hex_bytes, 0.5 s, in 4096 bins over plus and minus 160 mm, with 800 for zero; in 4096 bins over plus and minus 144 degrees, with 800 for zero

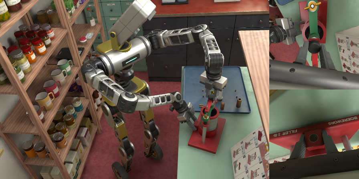R 210 1113 940, 52 82 -25, 44 0 90, 39. L 271 873 910, 0 100 -1, 74 0 -67, 27. Base. Camera 2031, -7 65 75, 99 11 0

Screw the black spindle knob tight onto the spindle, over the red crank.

800800800800800800C128007FC8018057FDB5AD89800800800
